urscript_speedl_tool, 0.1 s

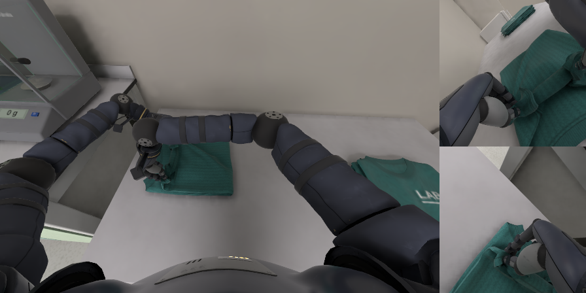R -215 488 245, 34 94 1, -94 34 -3, 0, tips 16 35 125, 22 50 126, 9 51 126, -12 47 122, -28 49 109. L -206 483 422, 23 97 -1, -97 23 8, 0, tips 13 -39 124, 16 -55 126, 2 -52 126, -13 -47 121, -27 -49 109. Base. Head -3 52. Camera 548, 0 78 62, 100 0 0

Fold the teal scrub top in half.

speedl(in_tool([0.000, 0.000, 0.000, 0.00, 0.00, 0.00]), a=5) # right
rq_move(255) # right
set_thumb([0.000, 0.000, 0.000]) # right
set_index([0.000, 0.000, 0.000]) # right
set_middle([0.000, 0.000, 0.000]) # right
set_ring([0.000, 0.000, 0.000]) # right
set_little([0.000, 0.000, 0.000]) # right
speedl(in_tool([0.000, 0.000, 0.000, 0.00, 0.00, 0.00]), a=5) # left
rq_move(255) # left
set_thumb([0.000, 0.000, 0.000]) # left
set_index([0.000, 0.000, 0.000]) # left
set_middle([0.000, 0.000, 0.000]) # left
set_ring([0.000, 0.000, 0.000]) # left
set_little([0.000, 0.000, 0.000]) # left
set_base([0.000, 0.000, 0.00])
set_head([0.00, 0.00])
